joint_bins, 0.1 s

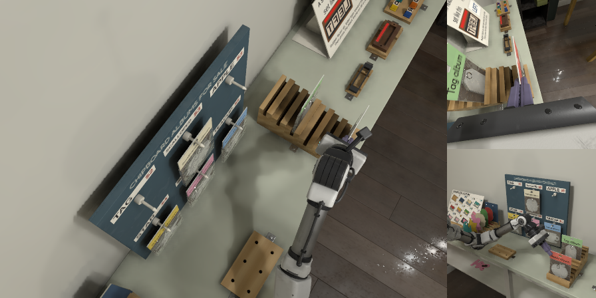R joints -29 45 68 117 -63 -77 -169, 659 -339 171, 12 -73 -67, -99 -16 1, 1. Torso joints 685. Base. Camera 606 187 1162, 26 -27 -93, -73 -68 0

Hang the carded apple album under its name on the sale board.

130 131 125 129 126 126 126 0 129 128 128 128
